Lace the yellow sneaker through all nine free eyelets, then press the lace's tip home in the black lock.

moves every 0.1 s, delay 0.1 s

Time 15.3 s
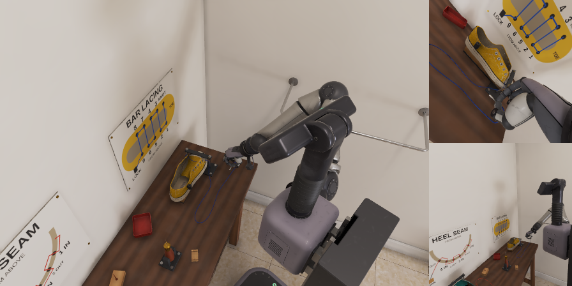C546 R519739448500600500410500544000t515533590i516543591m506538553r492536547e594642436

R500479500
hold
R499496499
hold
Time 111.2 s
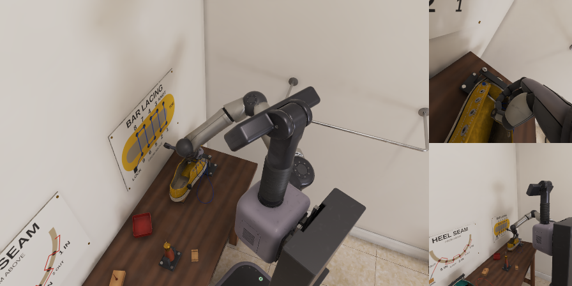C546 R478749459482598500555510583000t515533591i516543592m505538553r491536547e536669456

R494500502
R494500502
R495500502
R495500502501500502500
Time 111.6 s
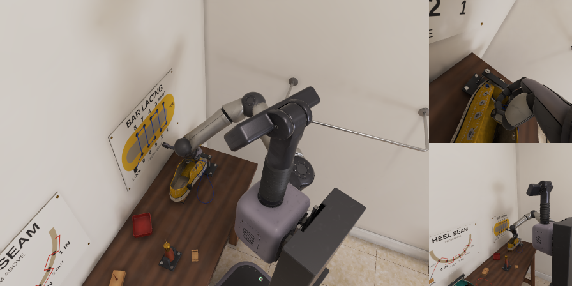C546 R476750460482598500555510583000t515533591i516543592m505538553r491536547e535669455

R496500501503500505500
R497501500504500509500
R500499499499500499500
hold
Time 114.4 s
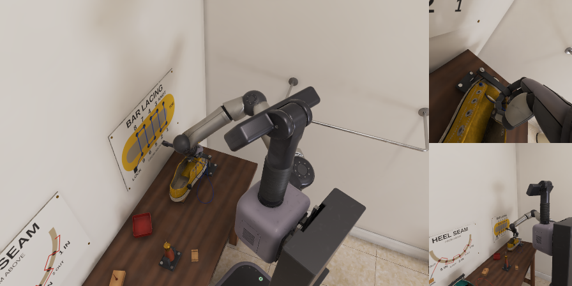C546 R479747459489599497556509582000t515533591i516543592m505538553r491536547e536667455

R500506499
R500505499500501502500
R499505499
R498504500
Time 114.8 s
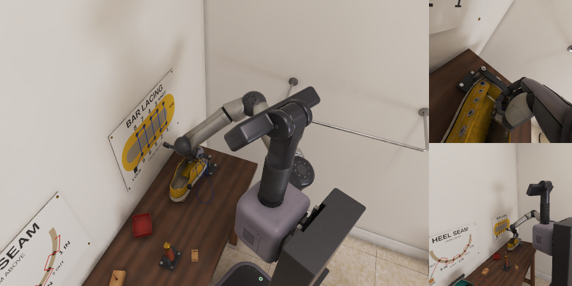C546 R479749459487599497557510582000t515533591i516543592m505538553r491536547e536668455

R497503501
R496501501501500500500
R495500502
R494499502
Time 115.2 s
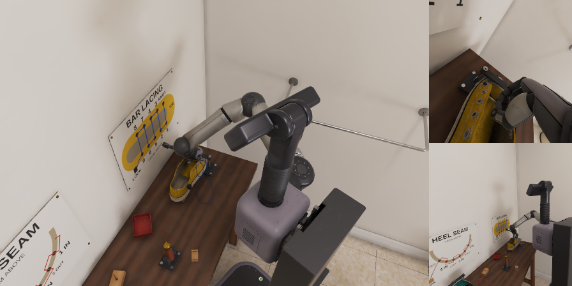C546 R478750460486599497557510582000t515533591i516543592m505538553r491536547e535669455

R494499502
R495499501501500502500
R496500501502500505500
R498501500503500508500
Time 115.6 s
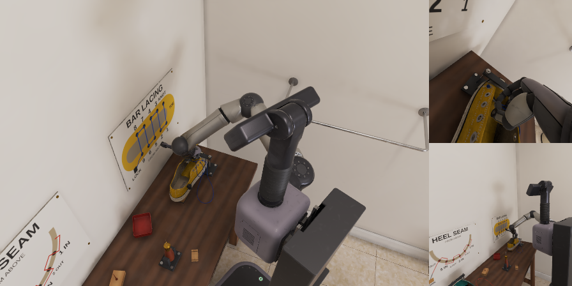C546 R476750460484599498557510582000t515533591i516543592m505538553r491536547e534669455

R498501500504501511500
R498501500505501512500
R498501500505501513500
R499499499499500498500
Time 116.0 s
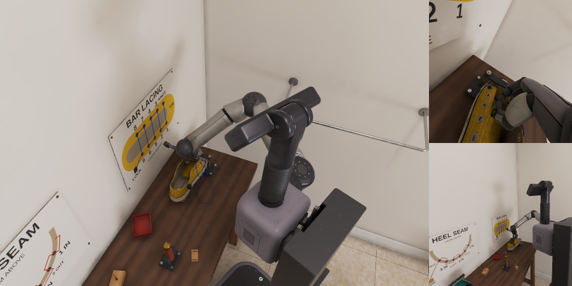C546 R475751461471596504556514582000t514533591i516543592m505538553r491536547e537669456

hold
hold
hold
hold
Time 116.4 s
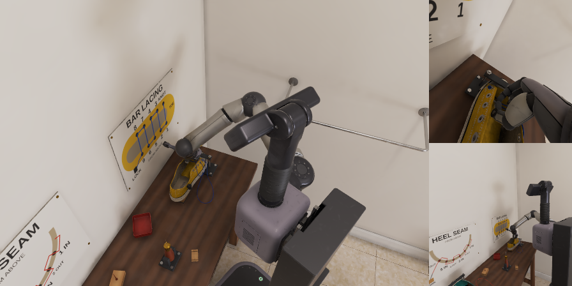C546 R475751461477597501557513582000t514533591i516543592m505538553r491536547e536669455

hold
R502498498499499496500
R505497497498499492500
R508495495497499491500
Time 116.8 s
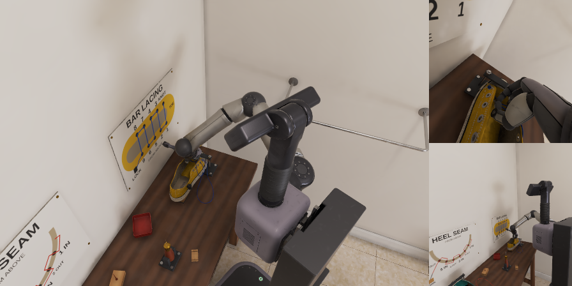C546 R476750460480598500556511582000t514533591i516543592m505538553r491536547e535669455

R509494494498499493500
R508493495
R505493497
R502494498
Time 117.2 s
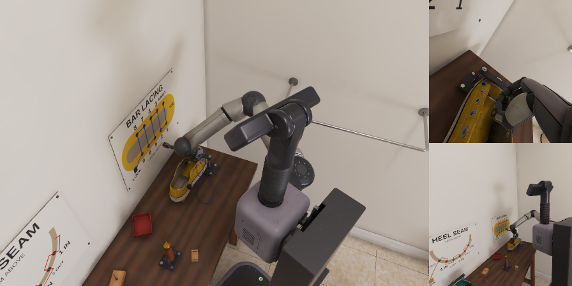C546 R479748459486599498556509582000t514533591i516543592m505538553r491536547e536667455

hold
hold
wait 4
R500500499500500501500
R499502499502499503500
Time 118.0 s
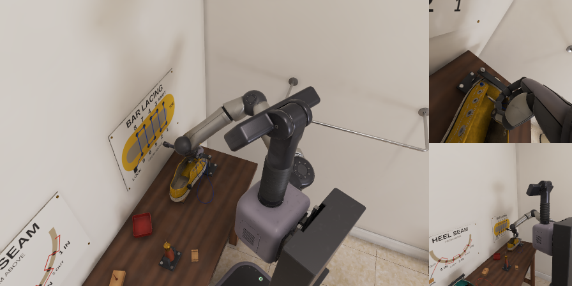C546 R479748459486599498556510582000t514533591i516543592m505538553r491536547e536667455

R498503499503499506500
R497504500504498507500
R496503500503498507500
R495502501503499506500
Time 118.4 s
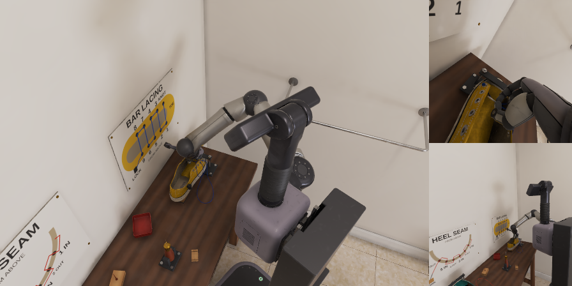C546 R478749459479598501554510584000t514533591i516543592m505538553r491536547e537667455

R495501501502500505500
R495500501502500504500
R496500501502500504500
R497501500502500504500
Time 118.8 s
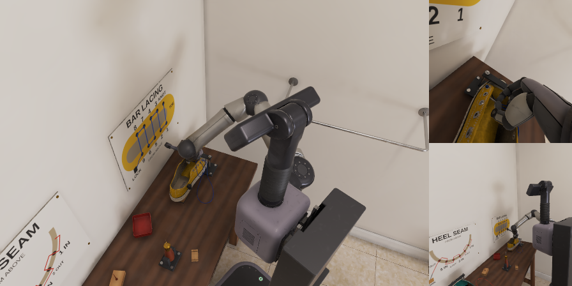C546 R476749460474596504553511584000t514533591i516543592m505538553r491536547e537667456

R498501500502500504500
R498501501502500504500
R498501501502500504500
R498501501502500504500
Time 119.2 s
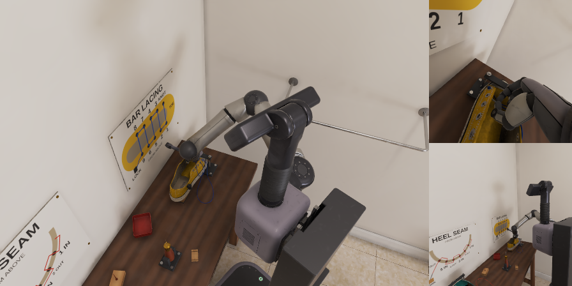C546 R475750461469595506553512584000t514533591i516543592m505538553r491536547e537668456

R499501500502500503500
hold
hold
hold
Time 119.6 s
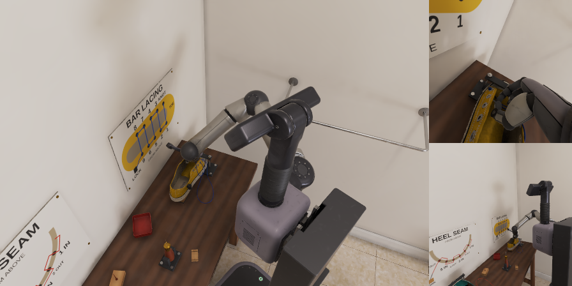C546 R475750461466594507552512584000t514533591i516543592m505538553r491536547e538668456

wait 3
R499500499501500501500
R498500500501500504500
R497501501502500507500
R497501501503500510500
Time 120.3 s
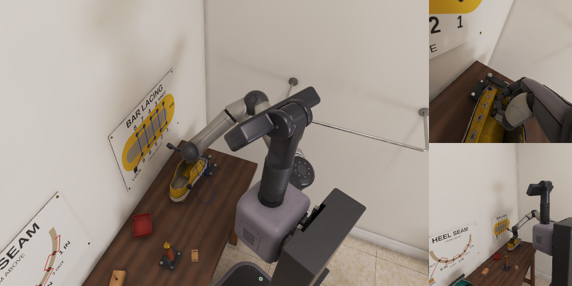C546 R474750461464593508552513585000t515533591i516543592m505538553r491536547e538668456

R498501501504500512500
R498501500504500512500
R498501500504500513500
R498501500504499513500
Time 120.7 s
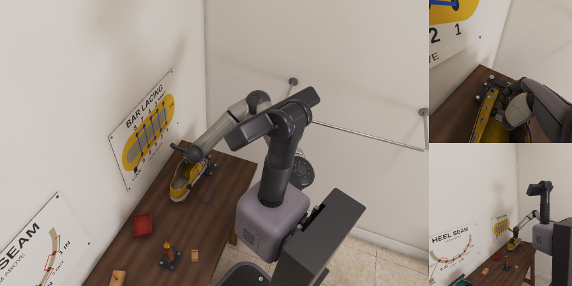C546 R473751462452587512550516585000t514533590i516543592m505538553r491536547e540669458

R499501500504499512500
R499500500503499510500
R499500500502500508500
hold
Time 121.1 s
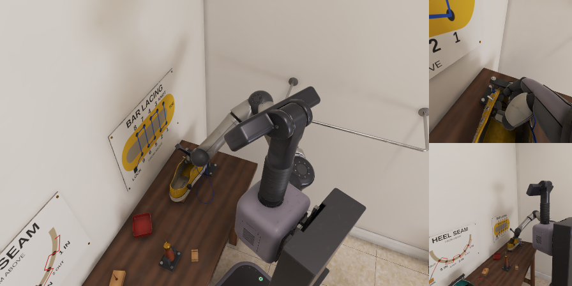C546 R472751462440578515547519586000t514533590i516543592m505538553r491536547e543670459

hold
hold
hold
Rt502513492i503488491m500500501
Rt501505496i501496495m500499504r500500503
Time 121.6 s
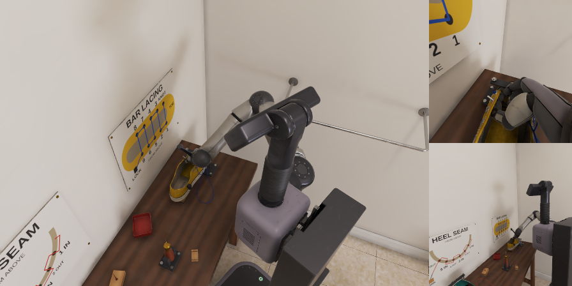C546 R472751463438577516546520586000t514533590i516543592m505538553r491536547e543670459

Rt500496499i499506499m500499507r500498507
Rt500493501i499510500m500499505r500499505
Rt500492501i498510500r500499504
Rt500495501i499506501m500500502r500500503
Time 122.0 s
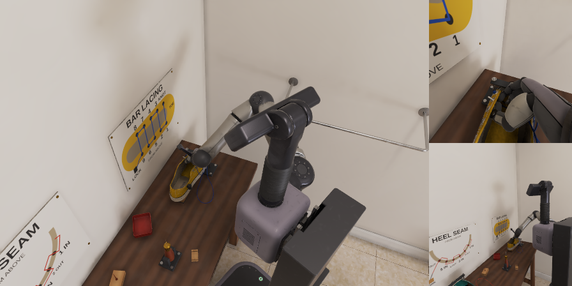C546 R472751462438577516546520586003t514528590i515551591m505536559r492534553e543670459

Rr500500504
Rm500500502r500500504
Rm500500502
hold
